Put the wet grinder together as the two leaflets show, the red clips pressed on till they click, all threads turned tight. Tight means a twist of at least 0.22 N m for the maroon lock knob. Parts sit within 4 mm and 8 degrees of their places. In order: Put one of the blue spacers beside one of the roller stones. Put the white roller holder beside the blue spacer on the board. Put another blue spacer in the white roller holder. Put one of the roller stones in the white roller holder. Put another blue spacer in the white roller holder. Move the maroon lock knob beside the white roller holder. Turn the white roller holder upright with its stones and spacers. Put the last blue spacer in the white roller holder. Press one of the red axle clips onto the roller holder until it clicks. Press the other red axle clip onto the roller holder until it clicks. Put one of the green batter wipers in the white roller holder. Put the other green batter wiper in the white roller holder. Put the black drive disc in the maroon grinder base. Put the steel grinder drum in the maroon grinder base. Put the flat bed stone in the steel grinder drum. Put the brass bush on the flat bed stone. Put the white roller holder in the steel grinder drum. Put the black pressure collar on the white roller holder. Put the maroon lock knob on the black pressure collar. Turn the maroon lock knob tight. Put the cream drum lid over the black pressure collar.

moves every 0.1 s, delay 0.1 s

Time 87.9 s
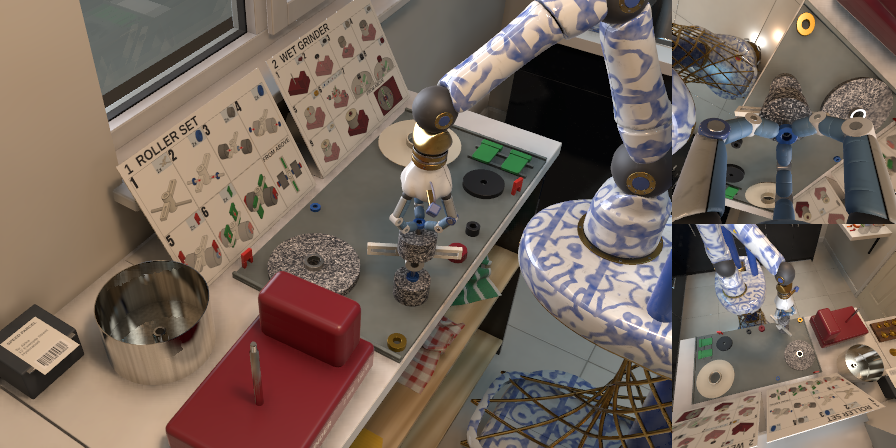C543 R540732497499600500412499548018t500485632i516509632m484509632e608629517

hold
hold
hold
R500503500
R500506500
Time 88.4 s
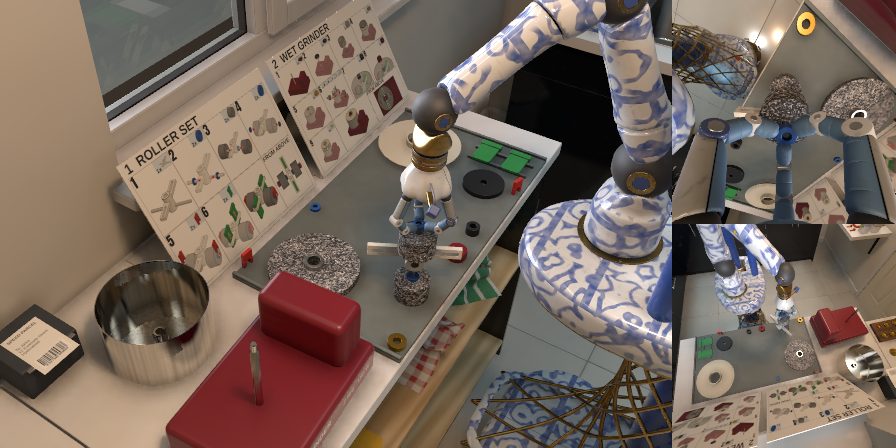C543 R540733497498600500412499548018t500485632i516509632m484509632e608629517

R500507500
R501505500
R501503500
hold
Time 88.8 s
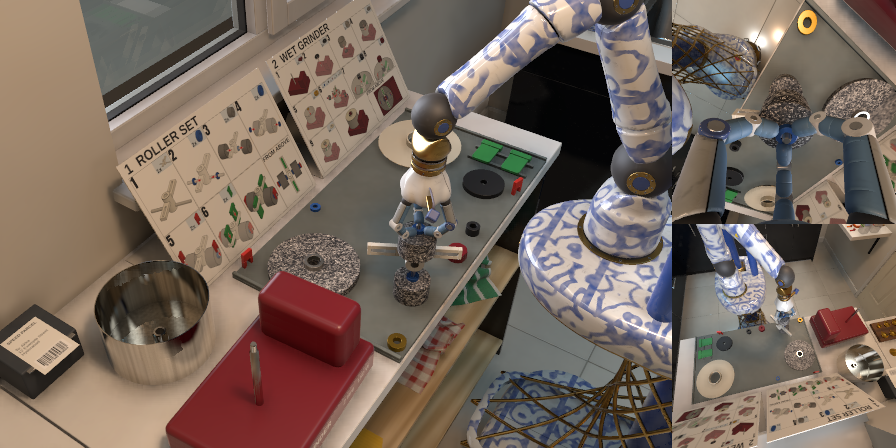C543 R540735497499600500412499548018t500485632i516509632m484509632e607630518

hold
hold
Rt500501500i497500499m502499499
Rt500499500i499500500m501500500
Ri501500500m499501500
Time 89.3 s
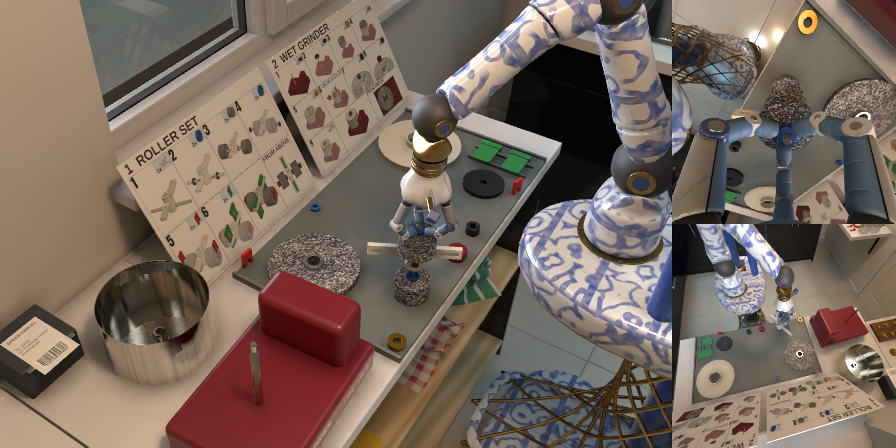C543 R540735497499600500412499548019t500485632i516509632m484509632e606630518

Rt500498500i502501500m499501500
Rt500498500i502501500m498501500
Rt500497500i502502500m498501500
Rt500492500i505503500m495503500
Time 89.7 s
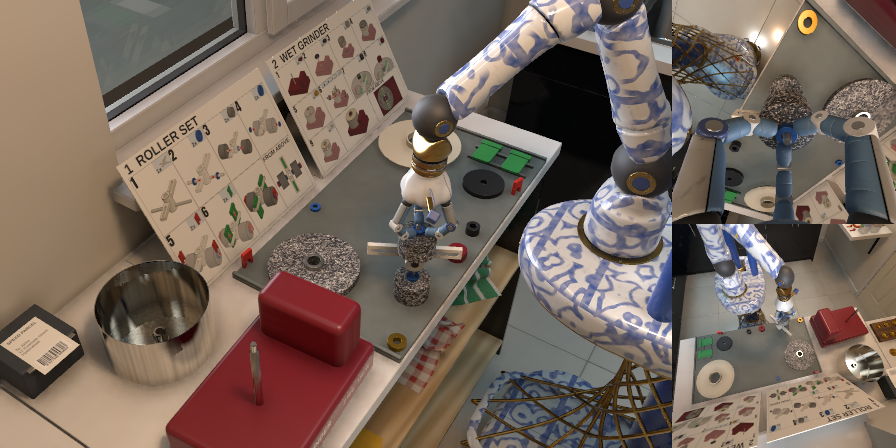C543 R540735497499600500412499548023t500482632i518510633m482510633e606630518

hold
Ri503502500m497502500
Rt500498500
hold
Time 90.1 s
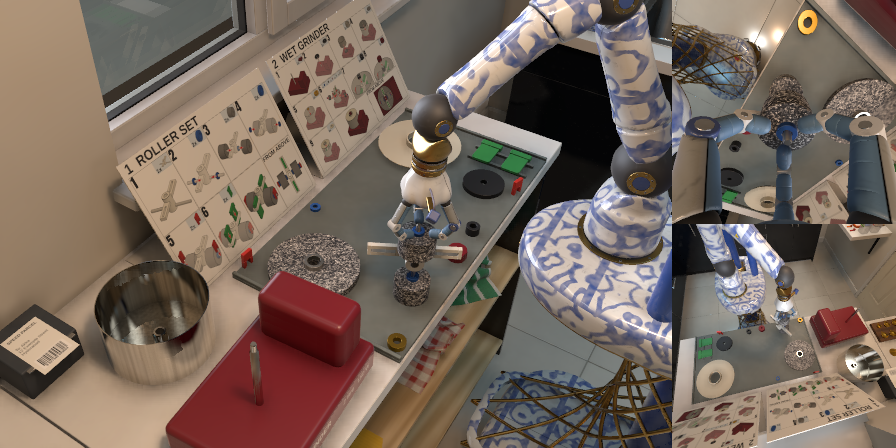C543 R540735497499600500412499548035t500475632i522513633m478513633e606630518

hold
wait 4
R500492500
R499485500
R500482500
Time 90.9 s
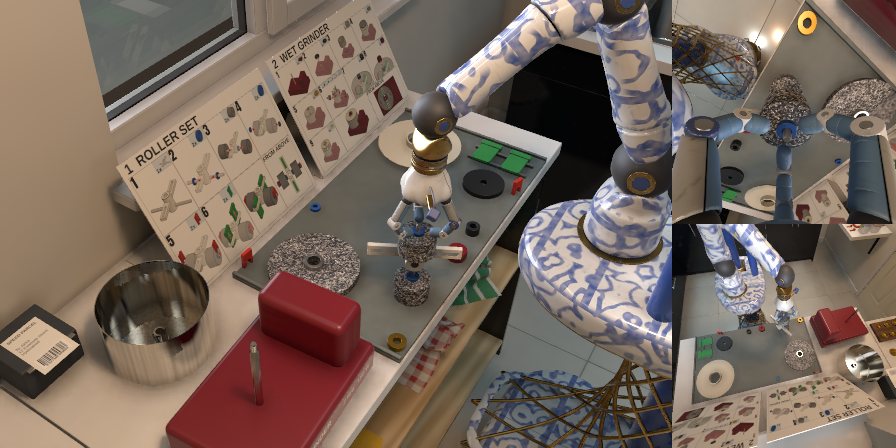C543 R540733497498600500412499548035t500474632i522513633m478513633e607629517

R500485501
R500491501
R500497500
hold
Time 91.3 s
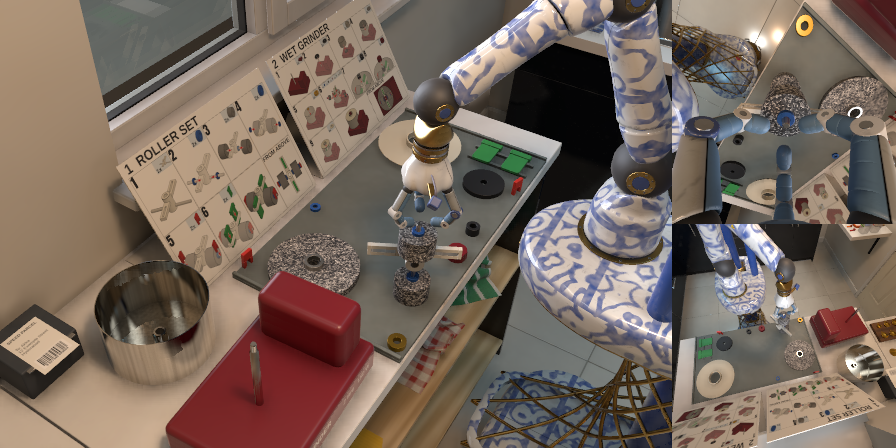C543 R540728497498600500412499548035t500474632i522513633m478513633e610628517

hold
Rt500499500
Rt500493506i506503506m494503506
Rt500478514i521512514m479512514
Rt500458515i533519515m467519515
Rt500458508i538522508m462522508
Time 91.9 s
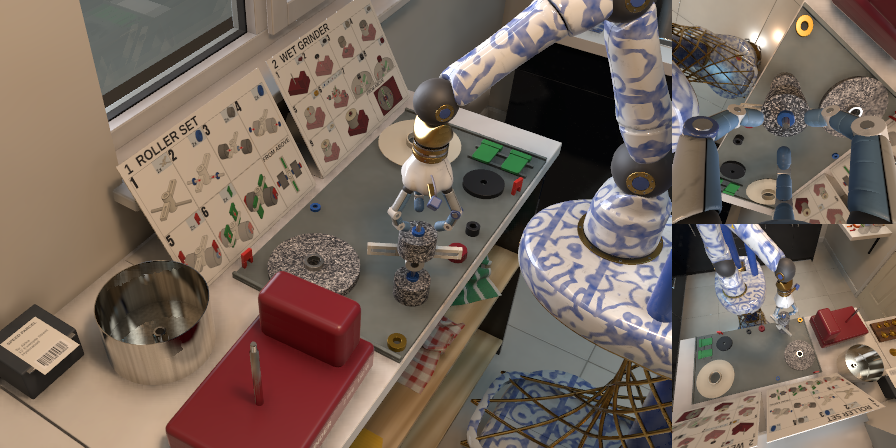C543 R540728497499600500412499548064t500460643i535520643m465520643e610628517

Rt500466500
Ri517510498m482510498
Ri508505498
hold
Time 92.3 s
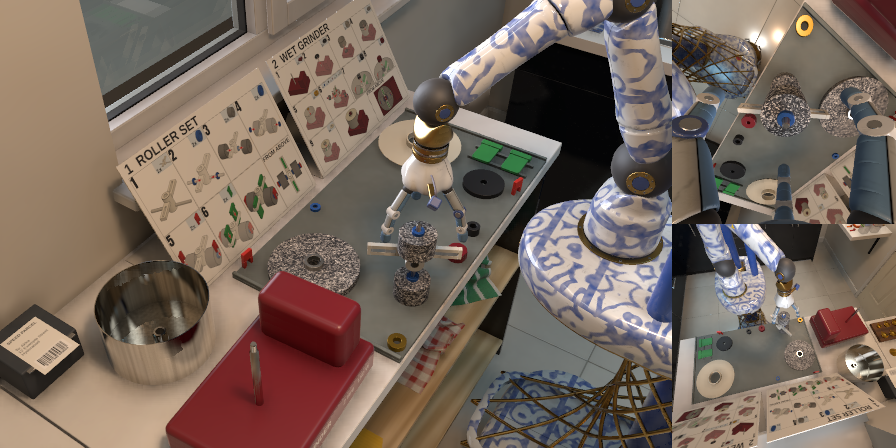C543 R540728497499600500412499548142t500419647i568539647m431540647e610628517

hold
R500491500t500505501i498499500m503499500
R500481500t500514500i493496500m508496500
R500467500i490494500m510494500
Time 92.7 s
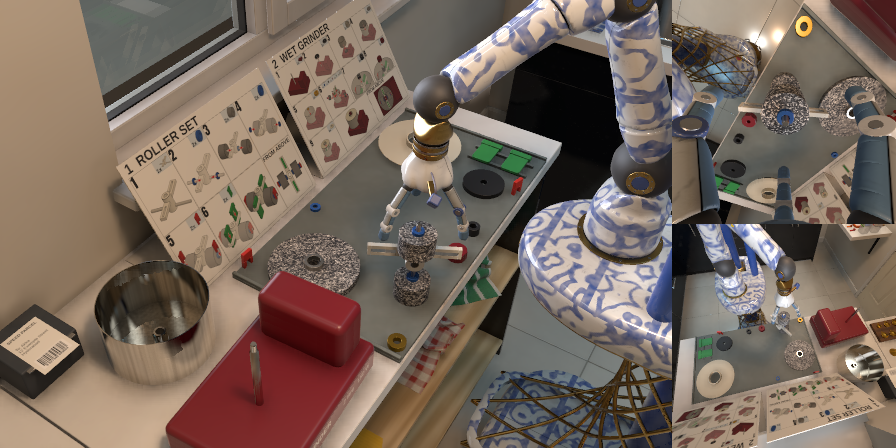C543 R540726497499600500412499548142t500421647i569540647m431540647e611628516

R499455500t500509499i491495499m509495499
R500448501t500505499i491495499m509495499
R500444501t500504500i491494500m509495500
R502443502t500505500i490494500m510494500
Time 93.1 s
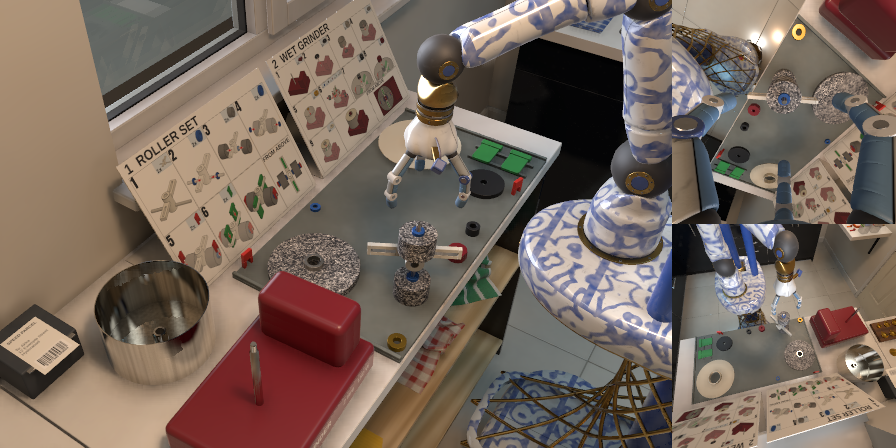C543 R540706497498600500412499548115t500434646i557533646m443533647e618626514

R505445505500498499500t500505500i489494500m510494500
R514452515500494499500t500507500i490494500m510494500
R524461526501490499500t500508500i489494500m510494500
R533476535501486499500t500508500i489494500m510494500
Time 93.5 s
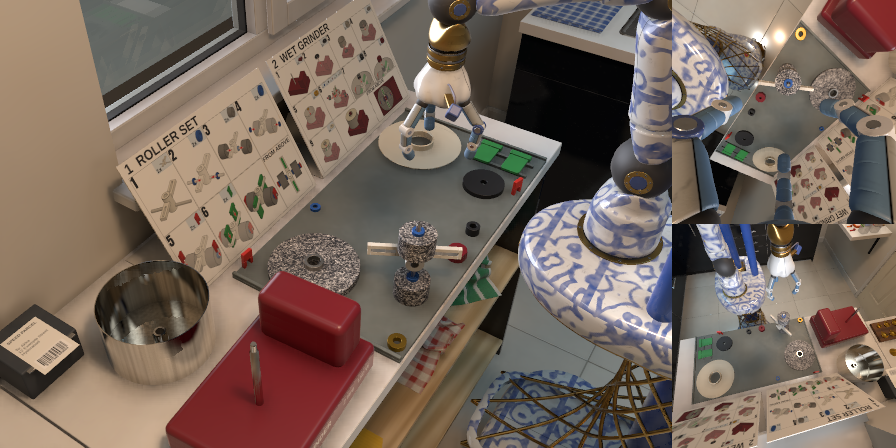C543 R546683503499600500409499541089t500443646i543525647m456525647e627624510

R537492538500484499500t500508500i490494500m510494500
R537509538500485499500t500508500i495497500m510495500
R534523535501487499500t500509500i496497500m505498500
R524539525501490499500t500512500i496498500m504498500
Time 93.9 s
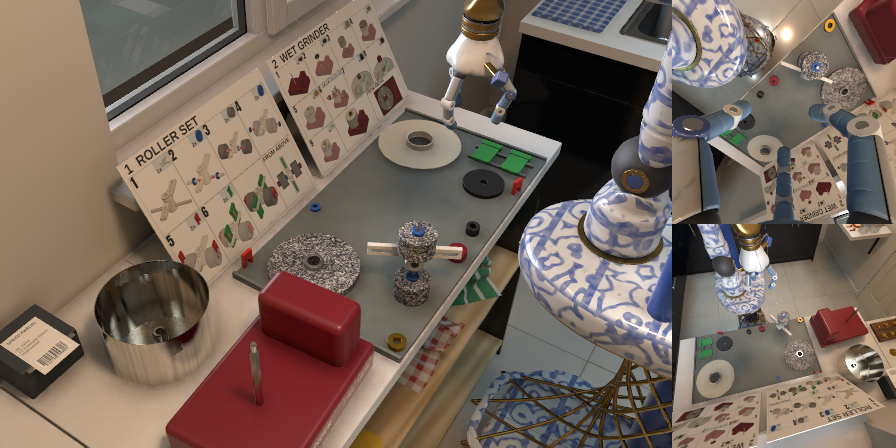C543 R559684517499600499403499522069t500452646i535520647m466520647e638623505

R514550514501494499500t500505501i499499500m501499500
R506556506t500507499i489494497m512493497
R503556502t500502500i499499500m501499500
R501555500t500505499i496498499m504498499
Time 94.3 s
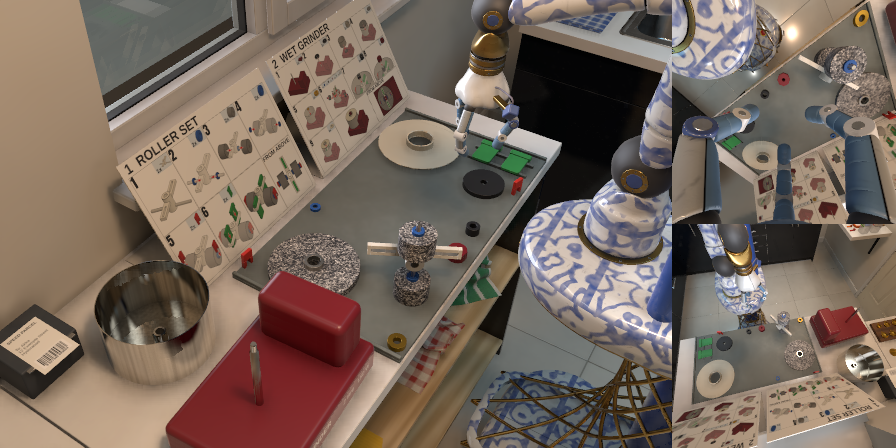C543 R565705522500600500401500515053t500461646i528516646m473516646e641623503

R501556500t500502500i504502501m495503501
R500557500
R500556500
R500556499
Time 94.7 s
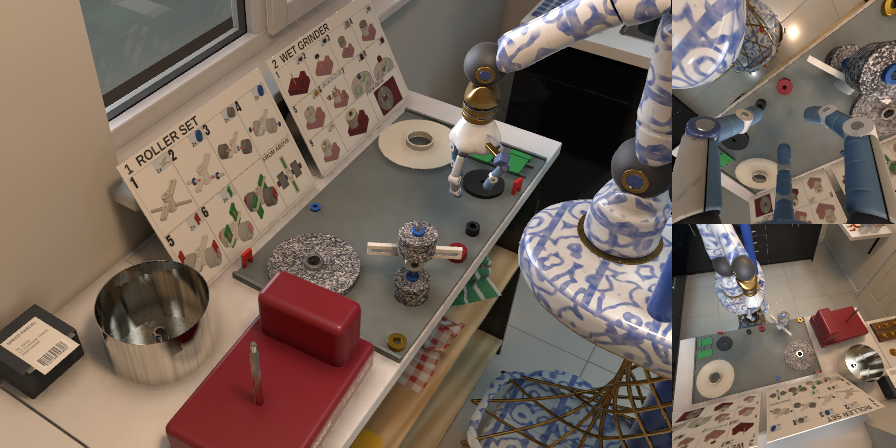C543 R565730522501600500401501515055t500464646i531517646m470518646e633623509

R501556499
R501552500
R500546500e464513524
R500534500
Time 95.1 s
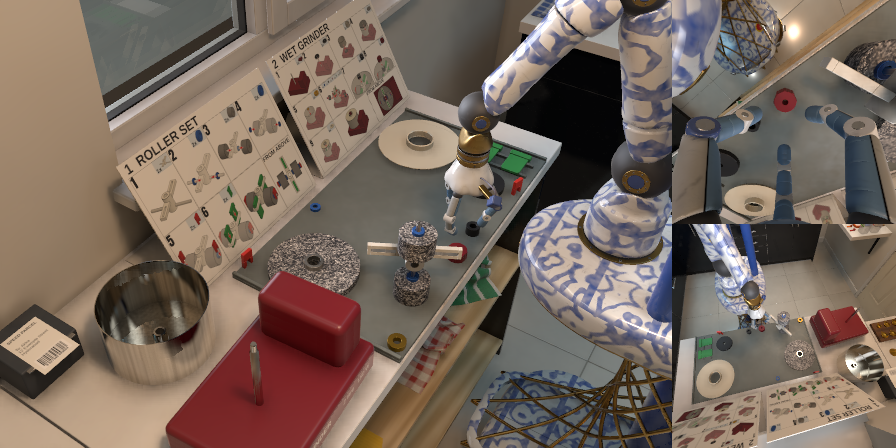C543 R565753522501600500401501515056t500464646i531518646m469518646e617626519

R500522500
R500512500
R500506500
hold
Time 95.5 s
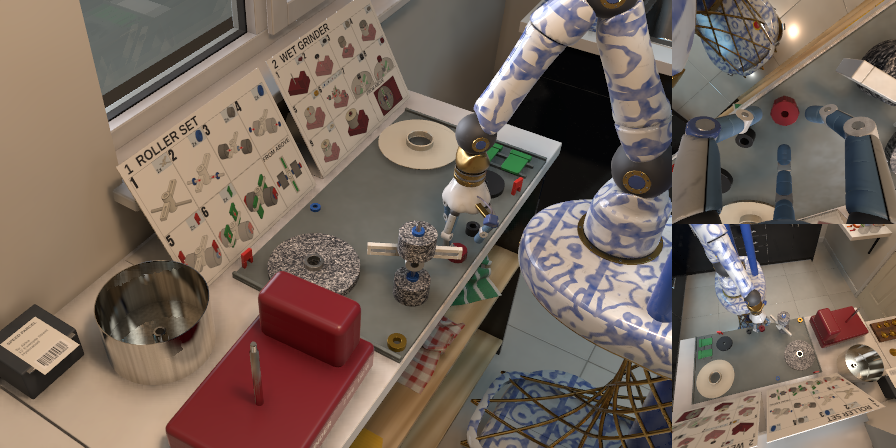C543 R565762522500600500401500515056t500464646i531518646m469518646e608630524

hold
hold
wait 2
R500505500
R500511499
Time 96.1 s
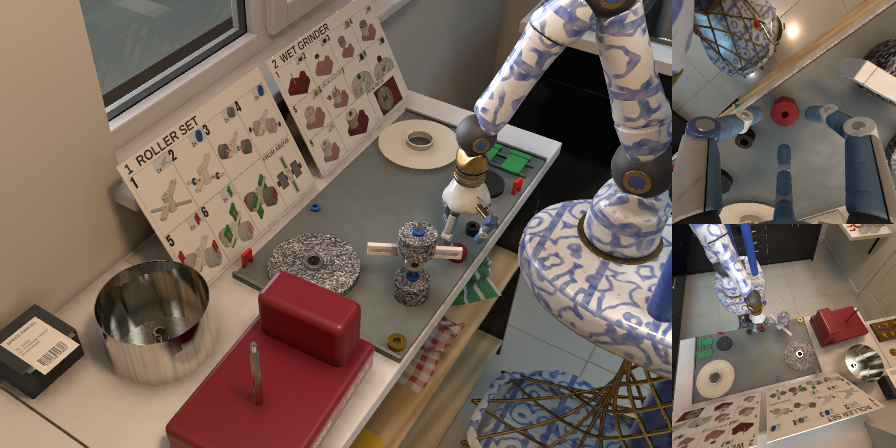C543 R565762522500600500401500515056t500464646i531518646m469518646e607630524

R500516499
R500518500
R501516500
R501510500
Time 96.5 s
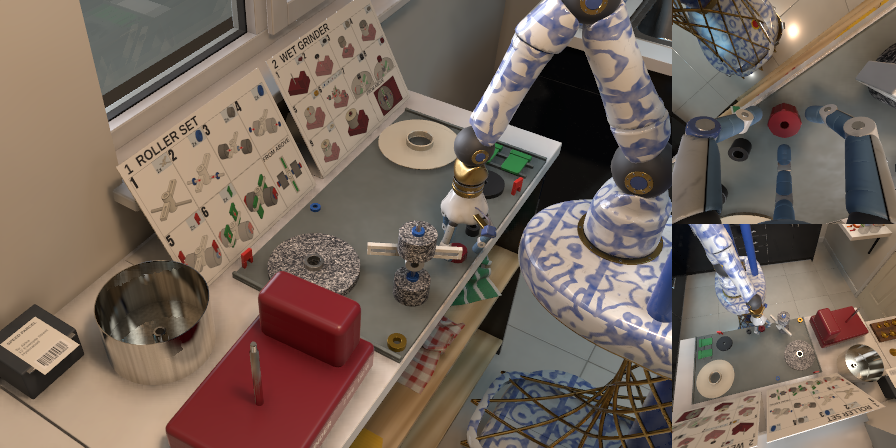C543 R565769522500600500401500515056t500464646i531518646m469518646e601633526

R500505500
R500503500
hold
R500500500
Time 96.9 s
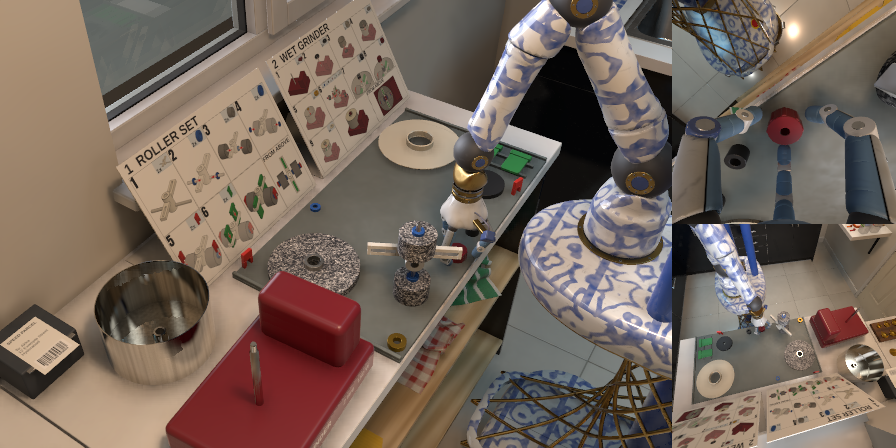C543 R565771522500600500401500515056t500464646i531518646m469518646e598635526

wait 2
Rt500505500i496498500m505497500
Rt500510500i491495500m509494500
Rt500511500i490495500m510494500
Rt500511500i490494500m510494500
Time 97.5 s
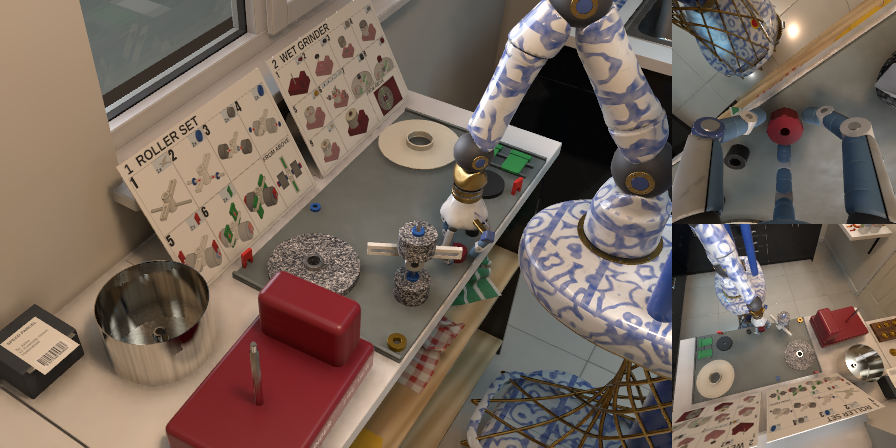C543 R565771522500600500401500515043t500470646i526515646m474515647e598635526

Rt500503500i496498499m505497499
Rt500510496i485492493m515491493
Rt500520489i473485483m527485482
Rt500526485i467481477m533482476
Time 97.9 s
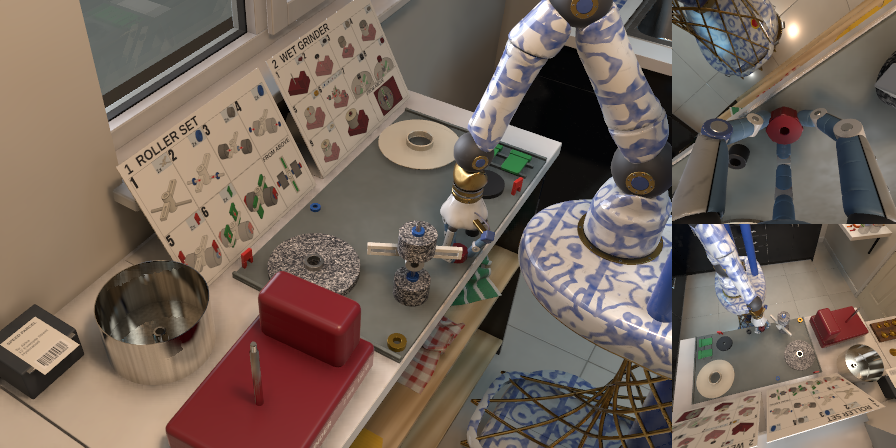C543 R565771522500600500401500515033t500476646i522512646m479511646e598635526

Rt500525486i468482478m532483478
Rt500524487m531483479
hold
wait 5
R500495500
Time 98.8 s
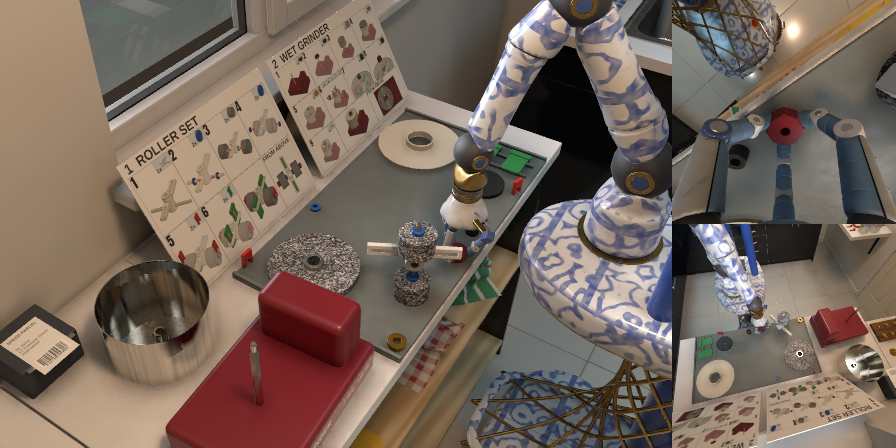C543 R565771522500600500401500515031t500477645i521512646m480511645e598635526

R500488500
R498478500500497500500
R495469501500492500500
R491463502500485500500
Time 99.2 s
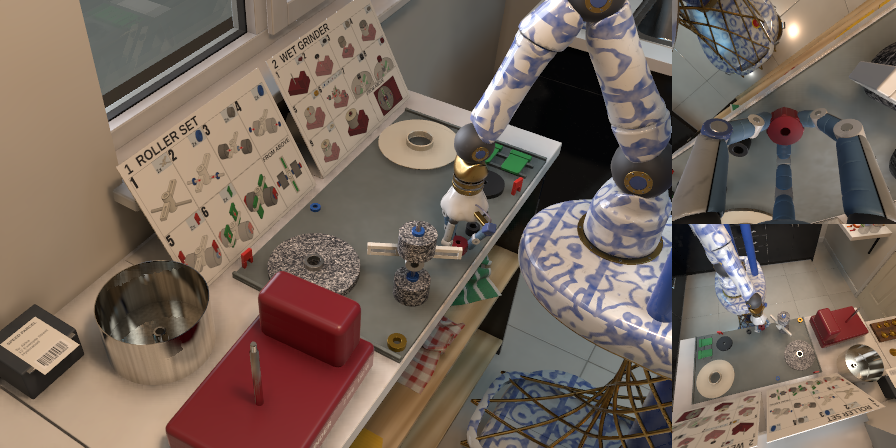C543 R564763522500600500400500509031t500477645i521512646m480511645e606631525

R486459502499478500500
R483464502499474500500
R482472502500473500500
R483483502500473500500
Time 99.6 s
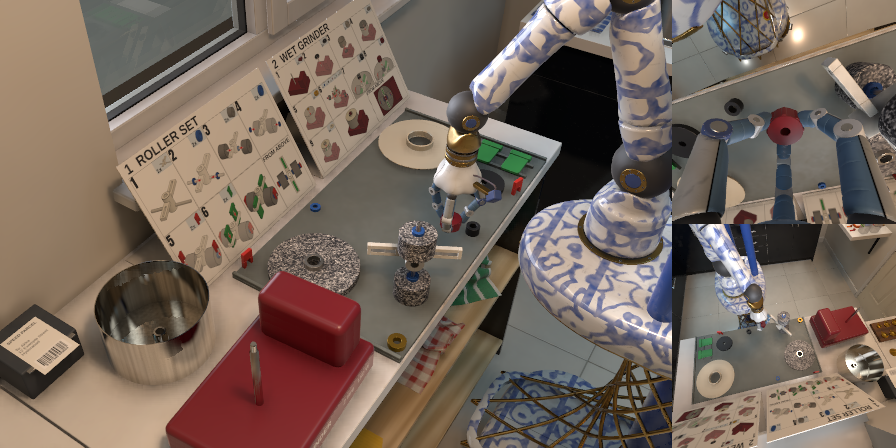C543 R557748523500600500403500474031t500477645i521512646m480511645e615628524

R483492502500473500500i468481477m531484479
R483501503500473500500
R483509502500474500500
R483518501500474500500
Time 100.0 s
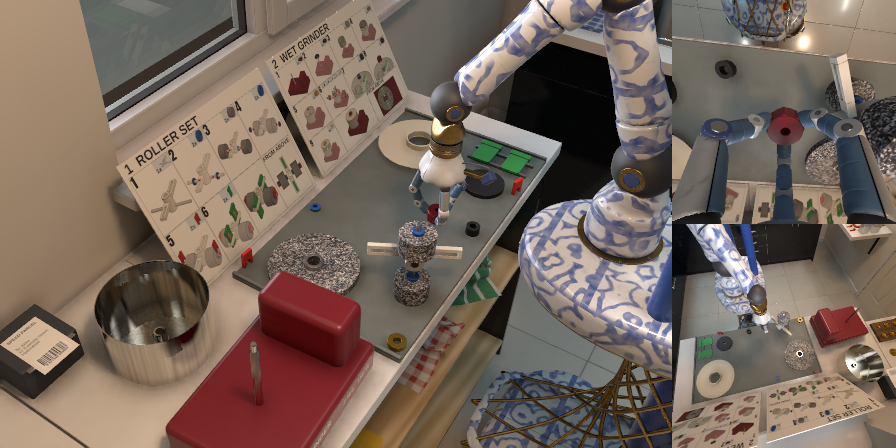C543 R550747524500600500421500439031t500477645i522512646m480511645e610630528

R483527502500473500500
R485533502500476501500
R488538501500480501500
R493534500500486501500
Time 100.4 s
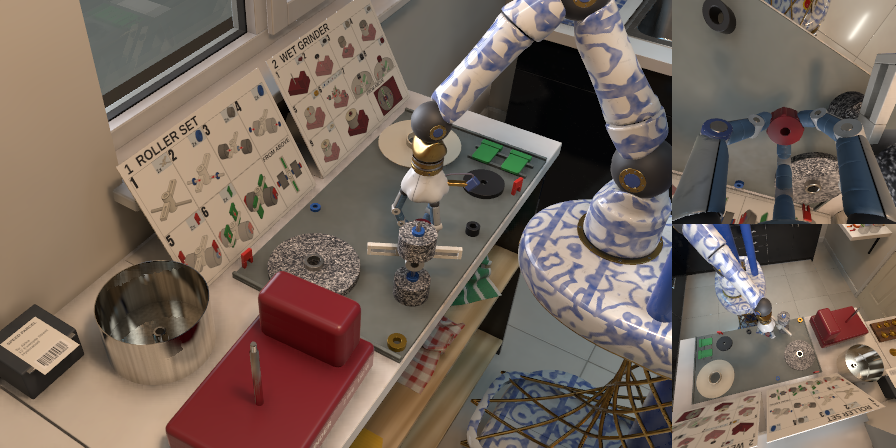C543 R544761525500600500448500415031t500477645i522512646m480511645e597639536

R497525501
R500515501500499500500
R500508500
hold
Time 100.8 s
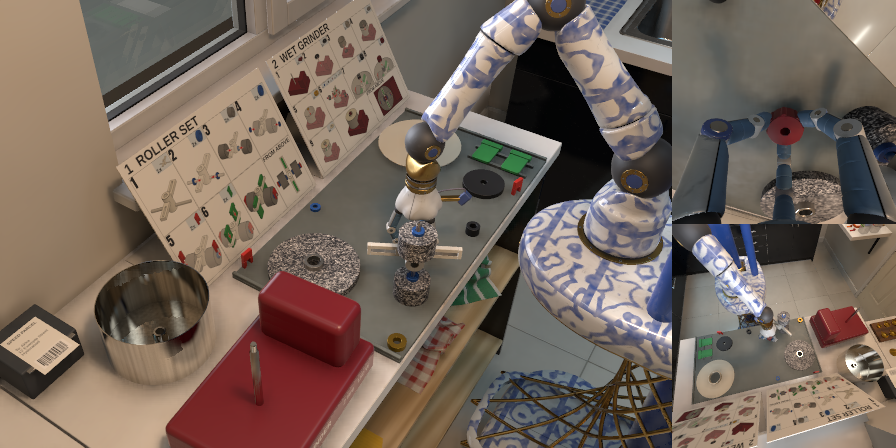C543 R543769525501600500453500412031t500477645i522512646m480511645e592643538

R500501500
hold
hold
hold
R500500500
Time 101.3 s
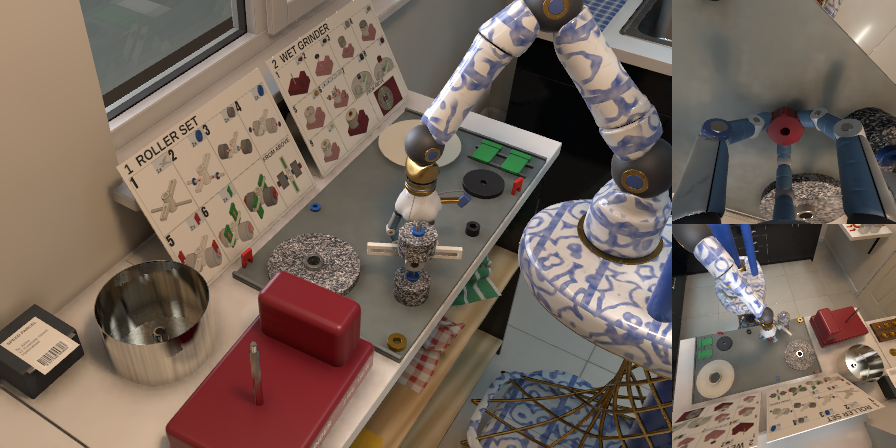C543 R543769525501600500453500412031t500477645i522512646m480511645e591644538

R500502500
R500504500
R500504500
R500504500i467481477m531485480
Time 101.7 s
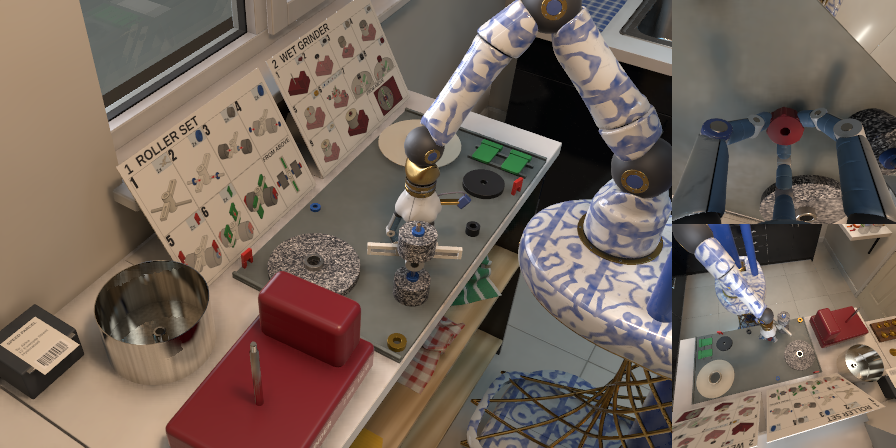C543 R543770525501600500453500412031t500477645i522512646m480511645e591644538

R501504500
R501504500
R500504500
R500499500
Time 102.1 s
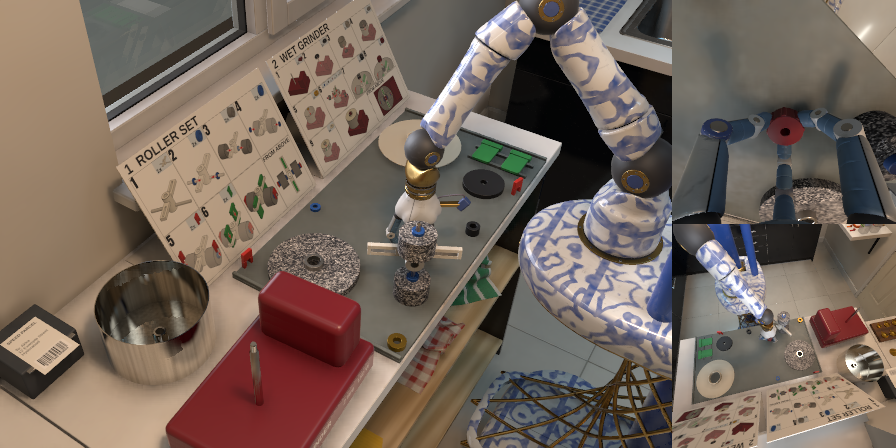C543 R543772525500600500453500412031t500478645i522512646m480512645e590645538

hold
hold
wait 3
Rt500513494i480489490m518491491
Rt500501500i498499500m502499500
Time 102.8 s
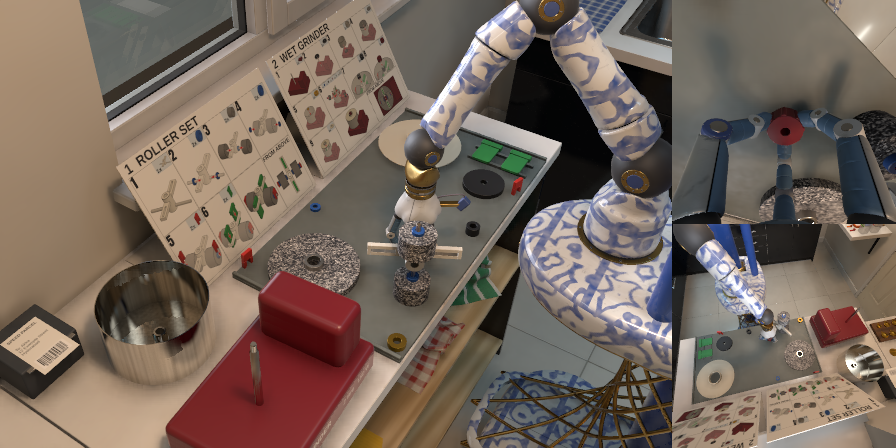C543 R543772525500600500453500412031t500478645i522512646m480512645e590645538

Rt500499500i501500500m499500500
Rt500499500i501501500m499501500
Rt500499499i501501499m499501499
Rt500498500i501501500m499501500
Rt500491500i507504500m492505500
Rt500490501m492505500
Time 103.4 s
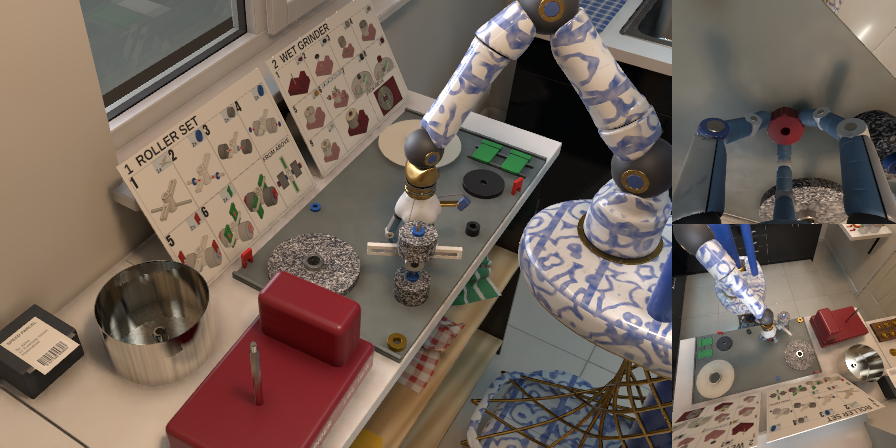C543 R543771525500600500453500412038t500474645i525514646m477514646e590645538

Rm493504500
Rt500497501m496502501
Rt500499501
hold
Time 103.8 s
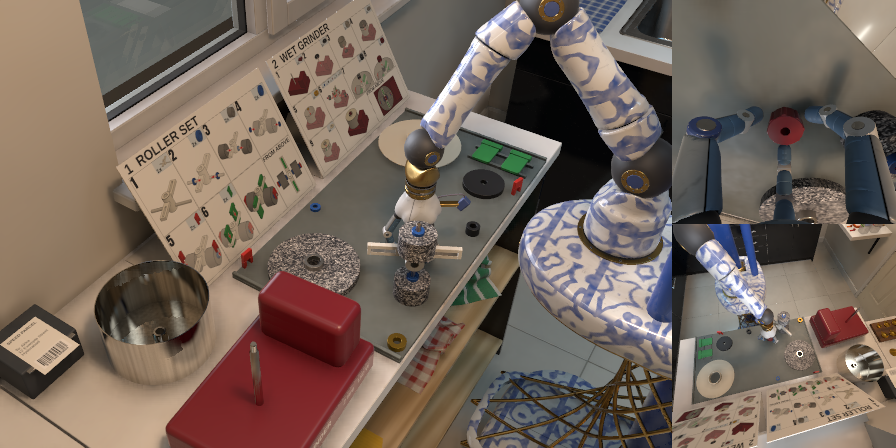C543 R543771525500600500453500412055t500465647i531518646m469518647e590645538

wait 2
R500493500
R500485500
R501482500
R500484500
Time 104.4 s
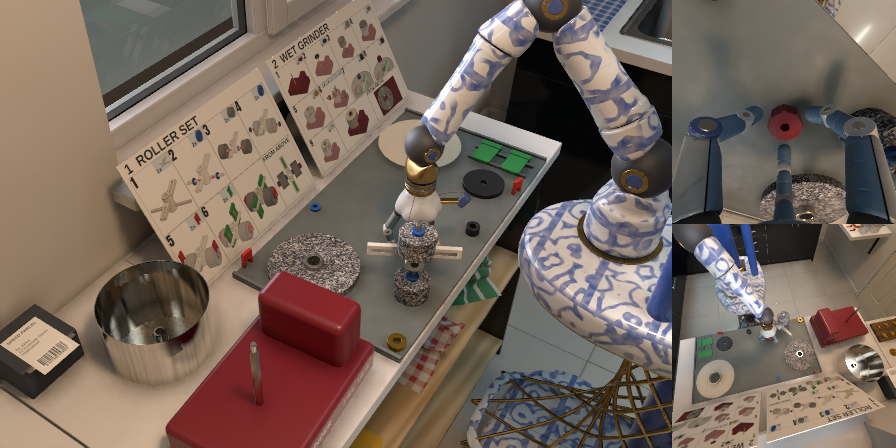C543 R543769525500600500453500412056t500465647i531518646m469519647e592643538

R500490500
hold
hold
hold
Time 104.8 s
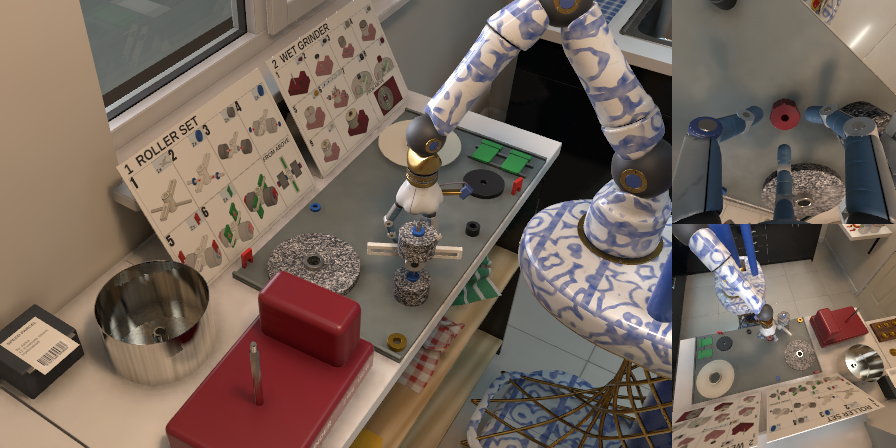C543 R543764525500600500453500412056t500465647i531518646m469519647e595641538

R500496500496500501500t500501500m501499500
R499492501492500501500t500508498i492495498m509494497
R499488502485501500500t500502500i499499501m502498500
R499486502479501500500t500505499i495497499m506497499
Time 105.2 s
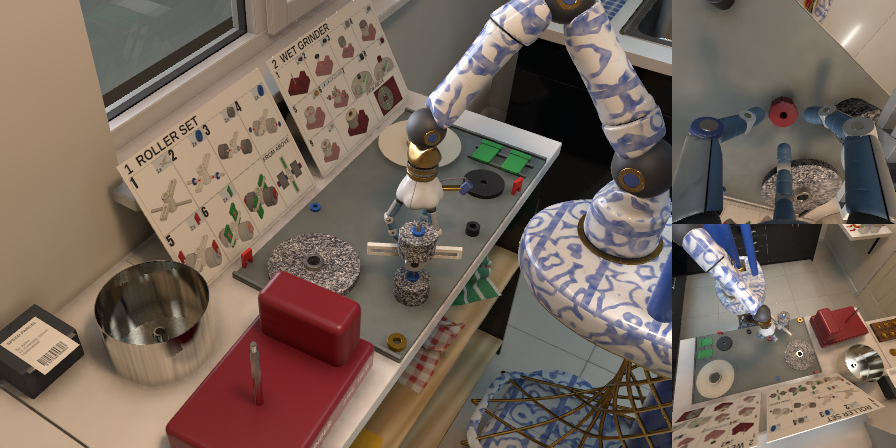C543 R543762525500600492453493412047t500469646i528516645m473516646e597641540

R499488503475501501500t500512496i486492495m515492495
R499492502473501501500t500499501i500500501m499501501
R498495502473501501500
R498497502473501501500
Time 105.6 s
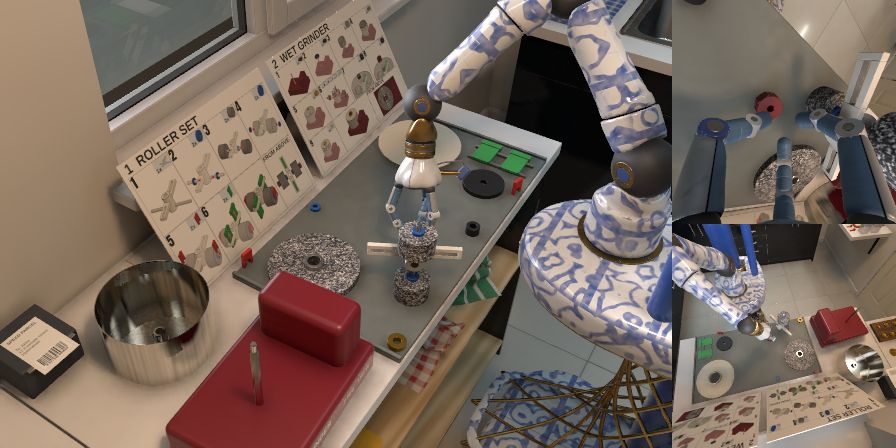C543 R542757524499591458451463421035t500473645i522512645m479513645e605648559

R499498502473501501500m496502501
R499499502472501501500t500499500i501501500
R499499502473501500500
R499500501473502500500
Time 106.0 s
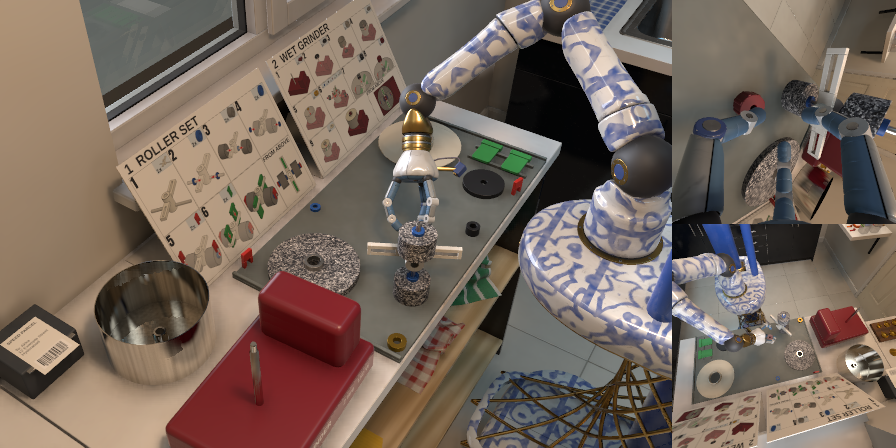C543 R542756524498567426451434443047t500468647i527516647m473516647e610667578

R500500500473502501500
R500500501473501501500
R499500500473501500500
R499501499474501500500
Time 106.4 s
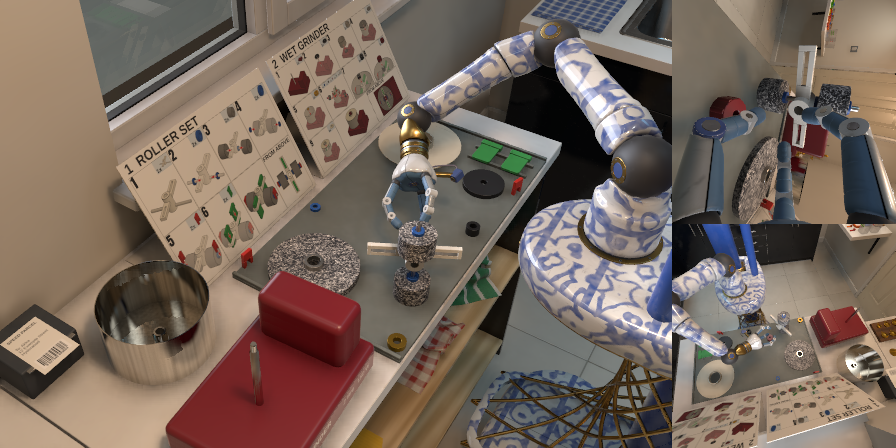C543 R541754524496528404450416478048t500468647i528516647m473516647e614695589

R499500495476501501500
R499500491479501501500
R499500487487501500500
R499500486494500500500
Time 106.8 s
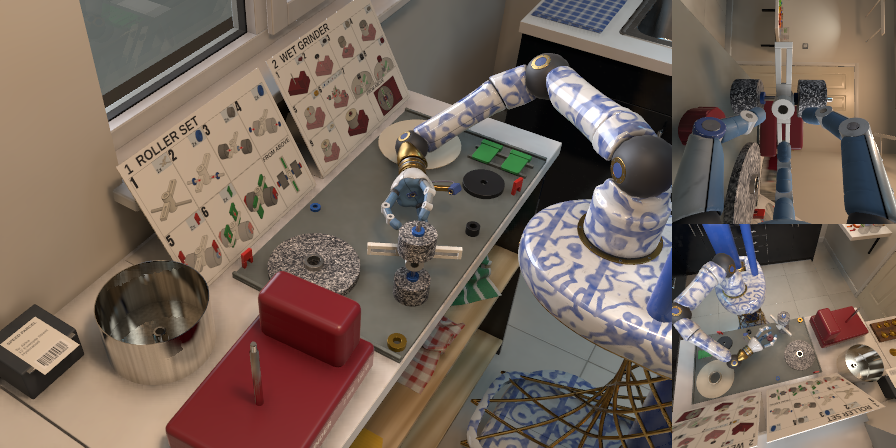C543 R541754521494500400451413502048t500468647i528516647m473516647e614710590

R499499489
R500500494
R500500498
hold
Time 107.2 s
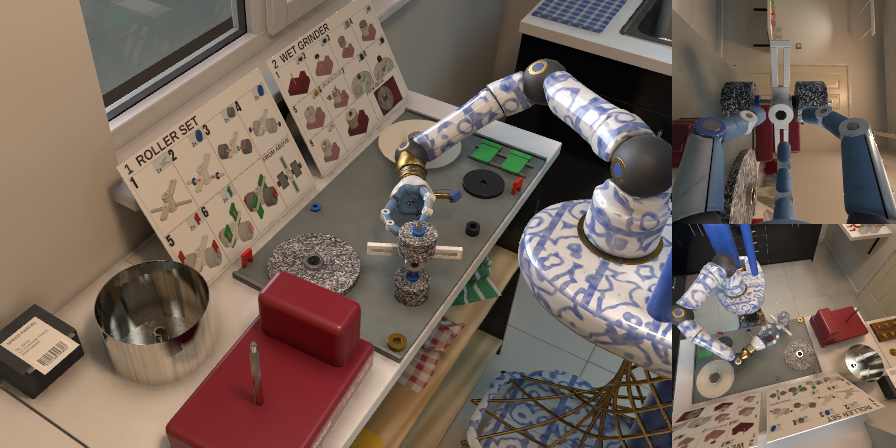C543 R540754517495498400451413505048t500468647i528516647m473516647e613713590

hold
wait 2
R500502492
R500504485
R500503482
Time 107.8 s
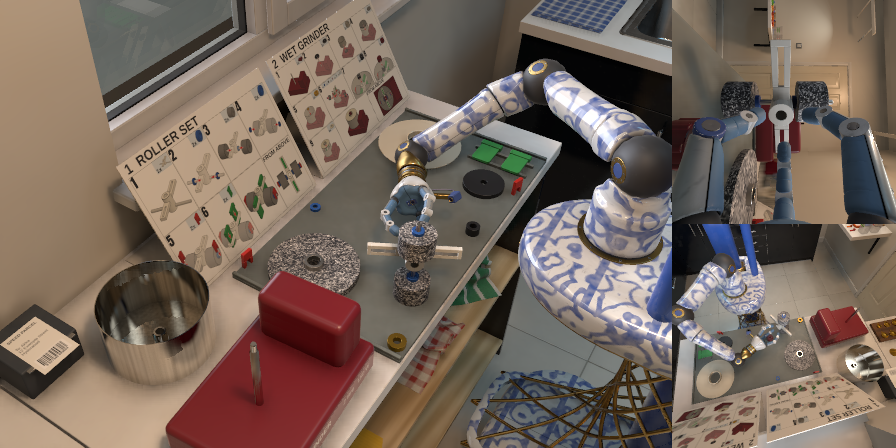C543 R540754516495498400451413505048t500468647i528516647m473516647e613714589

R500500484
R500499489
R499500495
R500500498
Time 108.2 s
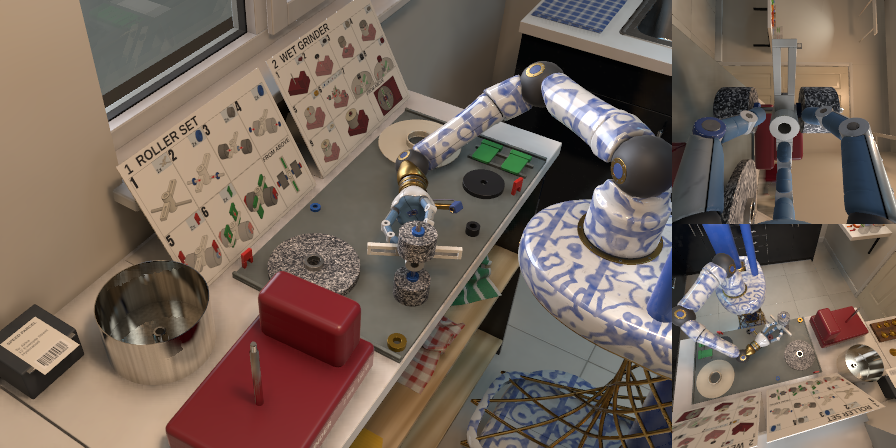C543 R540755510495498400451413505048t500468647i528516647m473516647e612714589

hold
hold
hold
Rt500506500i495497500m505497500
Rt500512500i490494500m510494500
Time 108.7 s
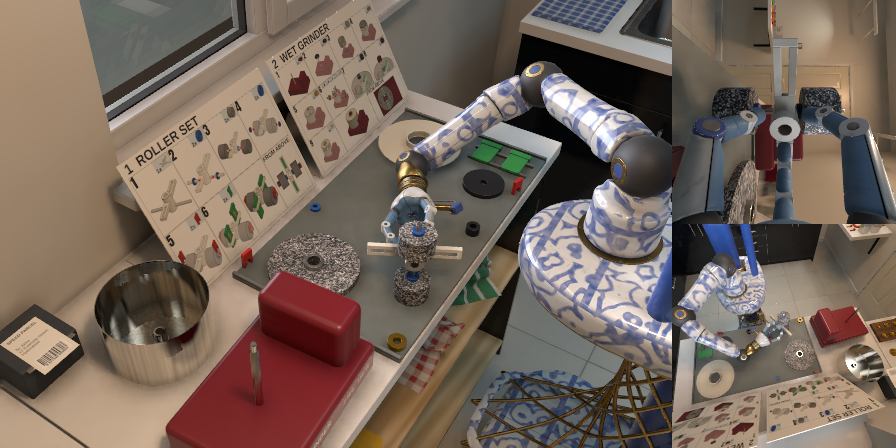C543 R540755509495498400451413505047t500468647i527516647m473516647e612715589

Rt500513500i489494500m511494500
Rt500504498i494497498m505497498
Rt500510494i485491491m515491491
Rt500520489i473485482m527484482
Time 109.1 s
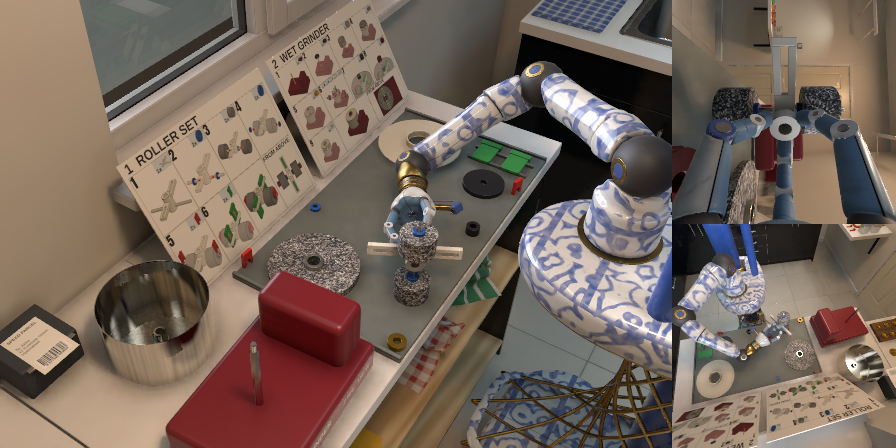C543 R540755509495498400451413505031t500477647i521512647m479512647e612714589

Rt500525486i469482477m532482477
Rt500525486i469482478
Ri469482478
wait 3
R500498500501500500500
R500495498504500499500
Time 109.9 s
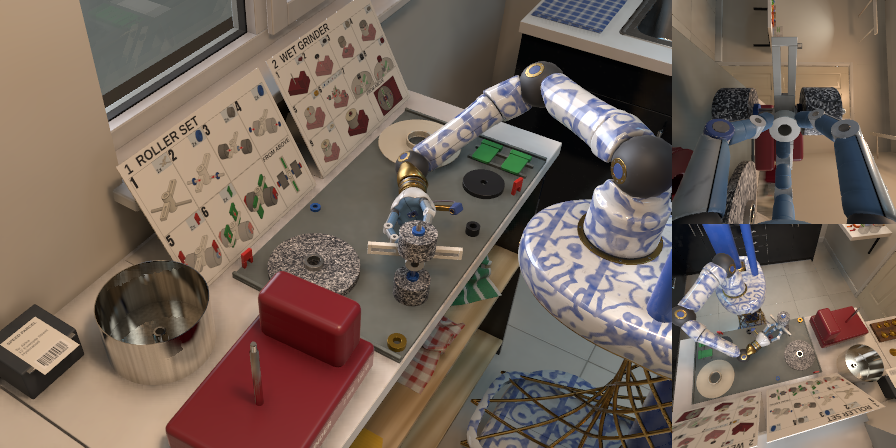C543 R540755509495498400451413505027t500479645i519511645m480510645e611715589

R499491494508500499500m532485479
R499487489513500499500
R499486486516500499500
R500485485517500499500
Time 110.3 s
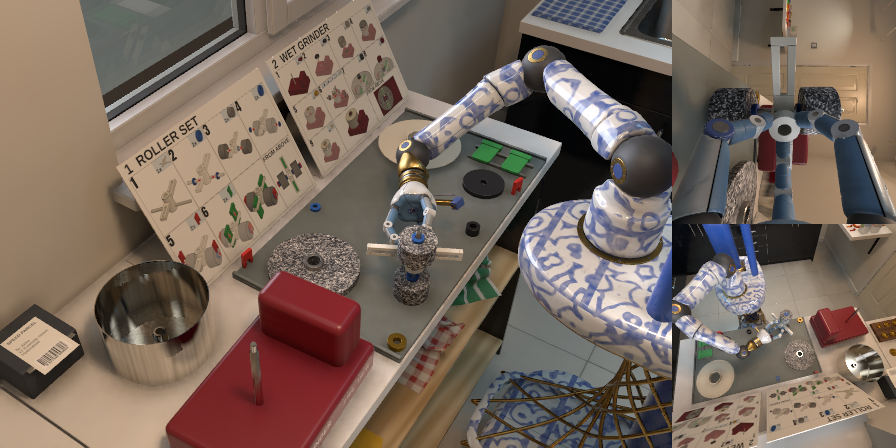C543 R540751505495516402449415489027t500479645i519511646m481510645e610700588

R500486484517500499500
R500488483517500499500
R500492484517500500500
R499494486517499500500
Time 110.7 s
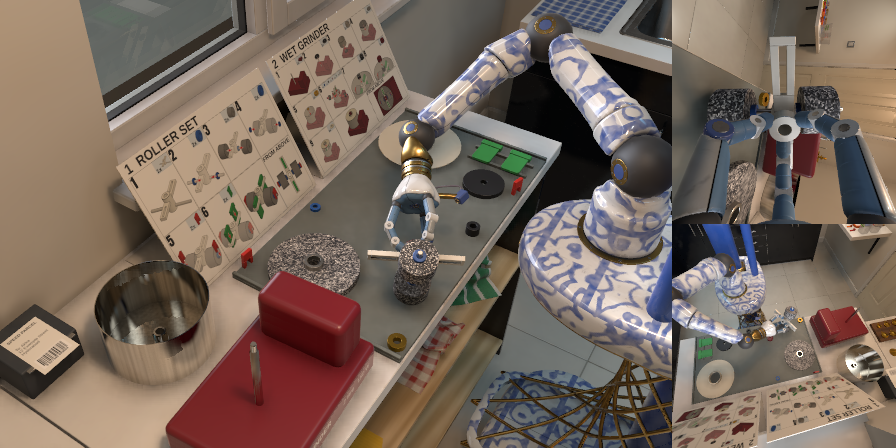C543 R540748498495539408448420469027t500479645i520511646m481510645e608685585

R499497489517499499500
R499499491518500499500
R500500495518500499500
R501500498517500499500
